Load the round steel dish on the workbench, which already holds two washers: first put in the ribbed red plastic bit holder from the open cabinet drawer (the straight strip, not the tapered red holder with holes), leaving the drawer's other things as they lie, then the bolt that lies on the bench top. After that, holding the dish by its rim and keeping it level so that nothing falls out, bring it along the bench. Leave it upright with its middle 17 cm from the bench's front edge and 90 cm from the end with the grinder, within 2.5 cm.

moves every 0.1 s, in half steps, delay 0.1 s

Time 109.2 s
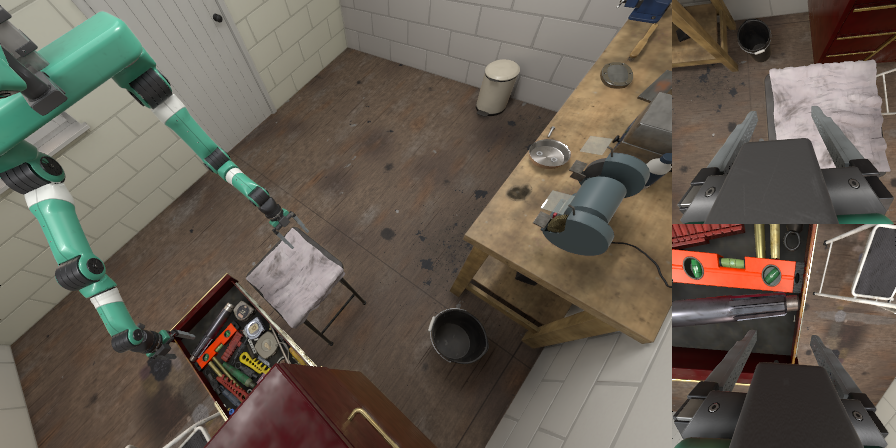C560 R296757270500600500433500426080e281653311 L405756372536588468433500426080e340685431

hold
R503498496498500500500 L495500497500502500500
R504496491496500499500 L483498492498506500490
R509490477493500496500 L463494482498514498500
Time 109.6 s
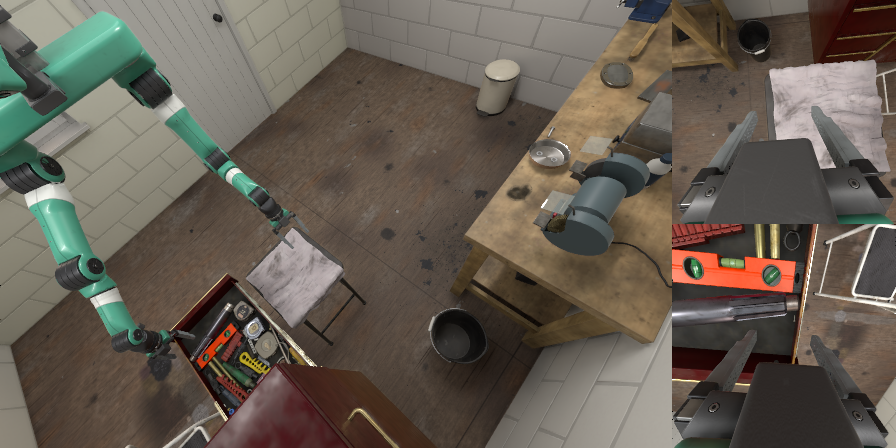C560 R296757270500600500433500426080e281652310 L405756372536588468433500426073e339685431

R513484466489500496500 L441492470496522497491
R518478453485500495500 L420488459495530495500
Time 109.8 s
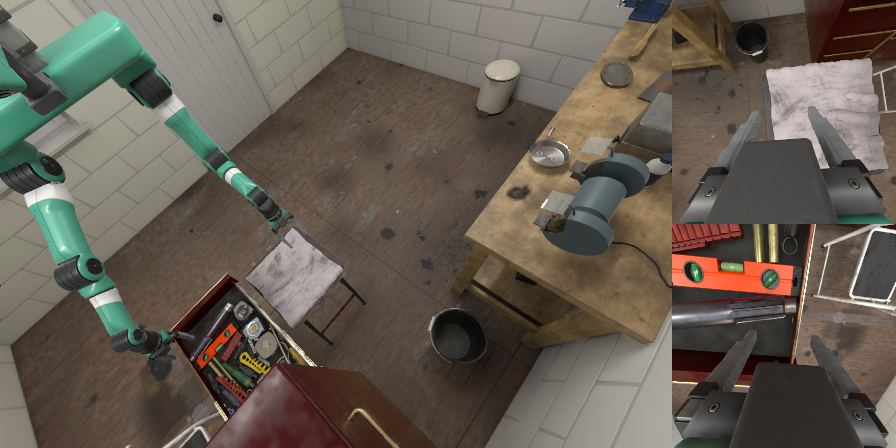C560 R297756268501600497433499426080e281651310 L401756370535587466429500429063e337686432

R522472443483500492500 L406488452493536494491
R523468437481500492500 L398486451493538494500
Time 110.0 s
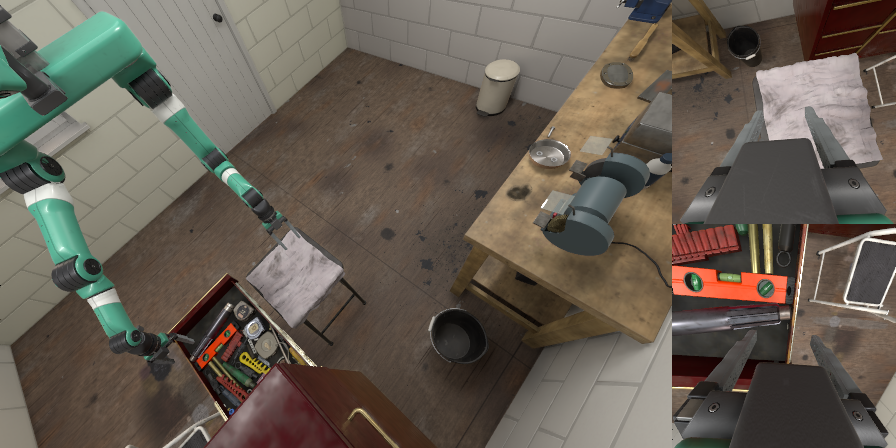C560 R299754264502600492433496426080e281650309 L394754366533586461423500436054e333687435

R526464434479500492500 L397486446493540494491
R526462434477500491500 L397484446491540494500
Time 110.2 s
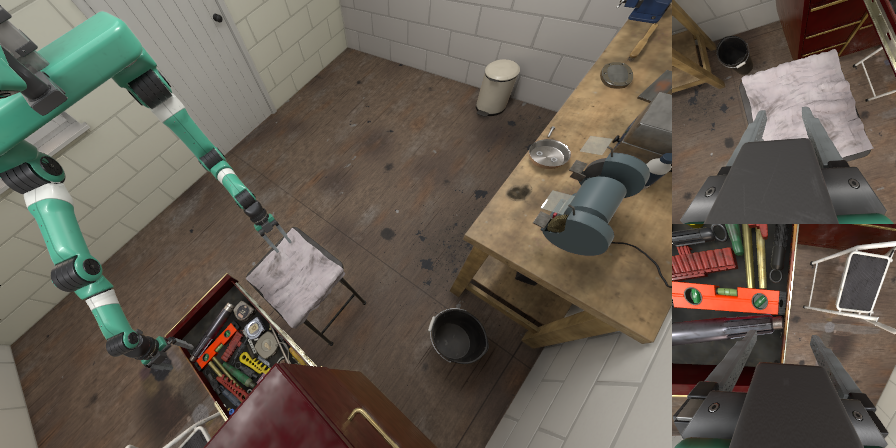C560 R301750256506599485433492426080e281650309 L382753361528584454414501449043e330687437

R525460436477500491500 L396484448491540496493
R522462441479500492500 L398486451493538496500
